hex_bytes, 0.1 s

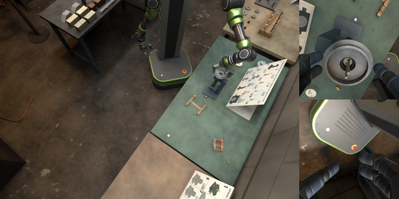R -18 1397 1113, 52 84 14, 42 -40 81, 29, tips 0 -24 145, 12 23 147, -12 23 146. L 465 1052 652, 0 100 0, -94 0 33, 78, tips 0 47 145, 12 -48 147, -12 -49 147. Base. Camera 2042, -2 92 40, 100 2 0

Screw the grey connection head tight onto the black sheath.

800800800800800800C558008008008008008008008008008017FF7F67D38235545668008008008008008008008117FE800800800
